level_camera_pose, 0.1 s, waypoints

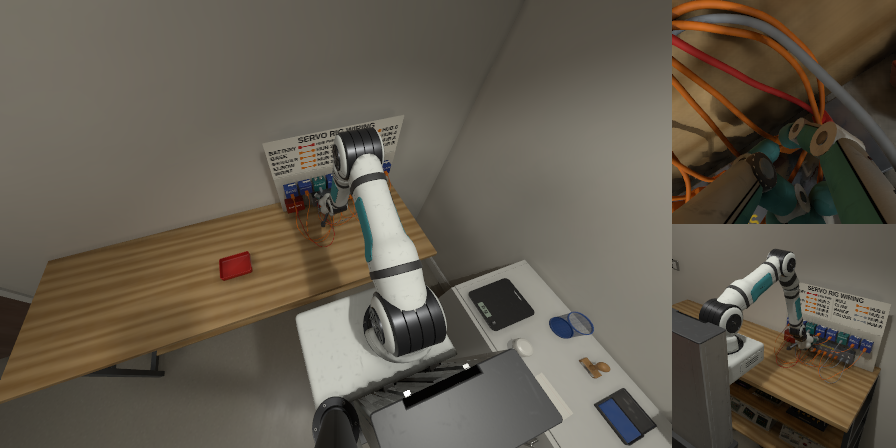R -48 894 732, -21 76 61, -25 -65 72, 35, tips 0 28 100, 10 -6 147, 16 19 107, -16 18 107, -9 -6 147. Camera 950, 0 82 57, 100 0 0
R488724433479576561475435572035t500500500i500500500m500500500r500500500l500500500

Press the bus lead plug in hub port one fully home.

R487723435478575562475434571036i499508499r500502500l499504500
